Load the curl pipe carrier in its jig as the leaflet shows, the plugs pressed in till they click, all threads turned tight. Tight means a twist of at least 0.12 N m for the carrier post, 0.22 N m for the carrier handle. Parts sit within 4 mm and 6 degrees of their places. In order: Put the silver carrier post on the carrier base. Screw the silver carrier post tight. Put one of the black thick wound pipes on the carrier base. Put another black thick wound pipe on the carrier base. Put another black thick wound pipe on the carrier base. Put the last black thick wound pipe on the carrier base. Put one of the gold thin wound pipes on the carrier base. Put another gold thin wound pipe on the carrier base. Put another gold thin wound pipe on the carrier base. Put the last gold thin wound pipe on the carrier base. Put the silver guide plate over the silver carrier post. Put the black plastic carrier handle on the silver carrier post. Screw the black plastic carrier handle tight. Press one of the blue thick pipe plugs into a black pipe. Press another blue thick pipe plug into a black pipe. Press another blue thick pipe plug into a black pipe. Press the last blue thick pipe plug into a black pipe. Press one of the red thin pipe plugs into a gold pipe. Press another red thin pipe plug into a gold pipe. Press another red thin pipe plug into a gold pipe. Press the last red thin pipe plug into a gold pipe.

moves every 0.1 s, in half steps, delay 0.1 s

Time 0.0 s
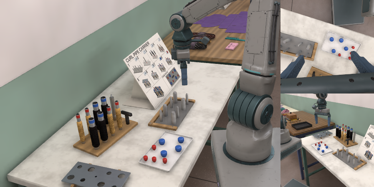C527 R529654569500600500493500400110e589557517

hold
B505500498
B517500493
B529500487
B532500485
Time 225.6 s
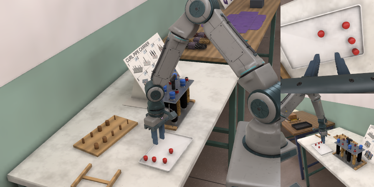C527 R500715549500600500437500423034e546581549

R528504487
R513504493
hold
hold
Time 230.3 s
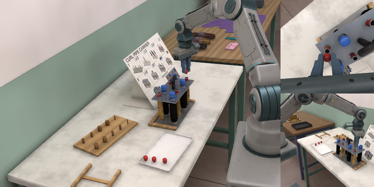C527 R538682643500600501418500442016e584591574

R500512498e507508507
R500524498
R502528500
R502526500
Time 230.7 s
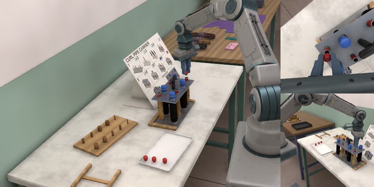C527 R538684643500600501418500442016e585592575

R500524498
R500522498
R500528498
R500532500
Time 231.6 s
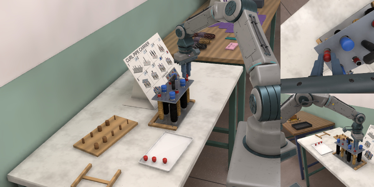C527 R538688643499600502418500442016e584594576

hold
hold
R502518498
R502508498496500500513
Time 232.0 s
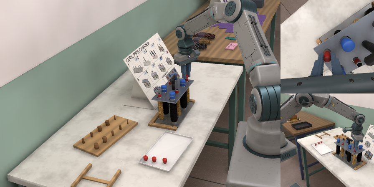C527 R538689643499600502418500442016e584594576

R502506498
R500496500
R500478498
R498460496500500500505
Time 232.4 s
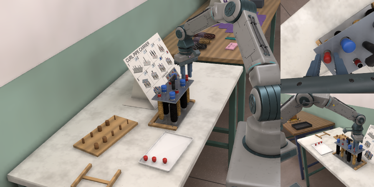C527 R538688642499600500418500442029e584593576

R492432481
R483414460
R467430424e500436448
R454466392e495436441
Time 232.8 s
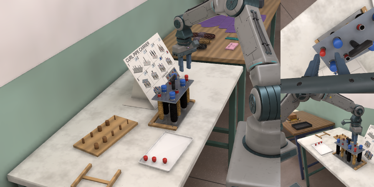C527 R534673634499600500418500442034e584583568

R450502379e487446442
R446522375e480458449
R448532377e475466457
R450534379e472472461
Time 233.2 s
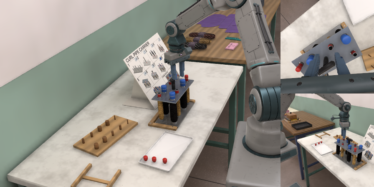C527 R523676607499600500418500442034e580573556

R448534377e468478464
R448534377e464484466
R448534379500498500500e460488467
R448534379e455492471
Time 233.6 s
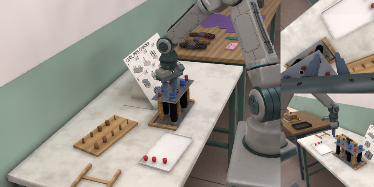C527 R514683584500600500418500442034e575569550

R448534377e451496472
R448536377e445500471
R450540379e439506473
R451546384e432512476
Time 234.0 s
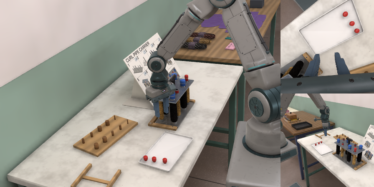C527 R502690557500600501419500442034e564568543

R454560394e424524481
R460576409e415536484
R473580436e421542489
R486574464e434540494
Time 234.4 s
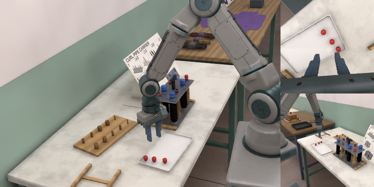C527 R494705536500600500419500442034e548573539

R494556485e456532499
R496534496e474522501
R500516498e488510501
hold
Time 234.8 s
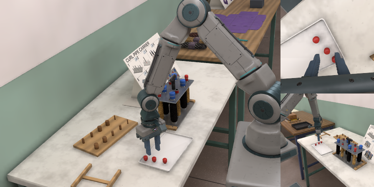C527 R492715533500600500419500442034e537580538

hold
hold
R500510502
R500524502
R498534502
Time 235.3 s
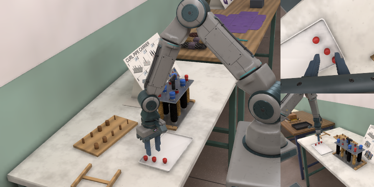C527 R493717533500600500419500442034e535582538

R498538502
R500530500
R500518500
R502510500
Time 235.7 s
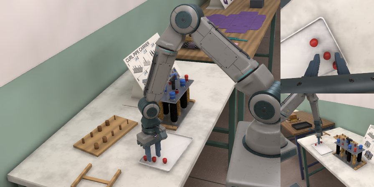C527 R492724533500600500419500442034e530586538

hold
R500502500
hold
R500500500500500500466
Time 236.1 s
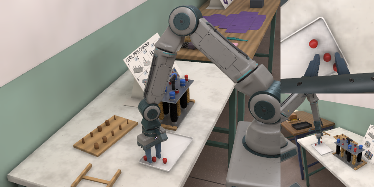C527 R492725533500600500419500442034e530586538

hold
hold
hold
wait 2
R500482500
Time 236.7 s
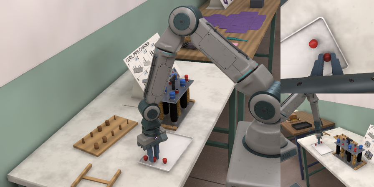C527 R492725533500600500419500442016e530586538

R502462504
R507436525
R512418550
R521418583e588464540
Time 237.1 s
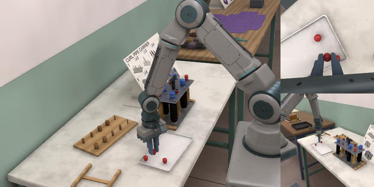C527 R493712538499600500419500442016e541578540

R526430606e585476546
R529438616e580484543
R529440618e571488534
R531438618e563492527
